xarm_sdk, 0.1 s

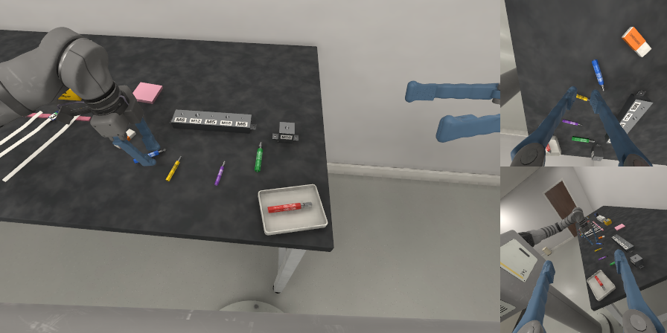R 387 -248 295, 9 98 -19, 92 -15 -35, 124. L 463 253 64, 2 -16 -99, 100 -1 2, 28. Camera 91 2 565, 56 2 -83, 3 -100 0
right.set_servo_cartesian([387.4, -247.9, 294.8, -119.0, -66.5, 21.7])
right.set_gripper_position(850)
left.set_servo_cartesian([463.5, 253.4, 63.6, 178.6, 9.2, 89.5])
left.set_gripper_position(195)

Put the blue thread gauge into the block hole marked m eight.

right.set_servo_cartesian([387.4, -247.8, 294.8, -119.1, -66.5, 21.8])
left.set_servo_cartesian([474.2, 284.3, 59.4, 179.4, 9.6, 107.9])
